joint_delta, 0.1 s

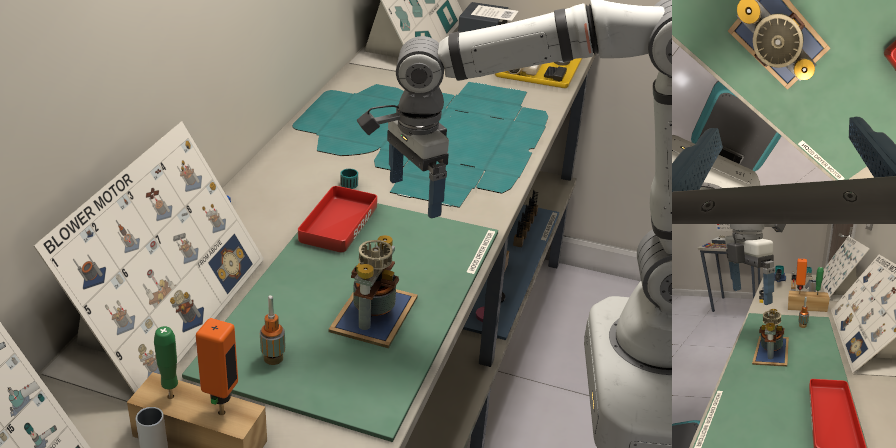R joints 0 4 102 0 74 -36, 490 -2 238, 0 0 -100, 58 -81 0, 110. Torso joints 344. Camera 421 1345 1067, 12 -82 -55, -99 -14 0

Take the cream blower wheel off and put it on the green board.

R469550453500496356500
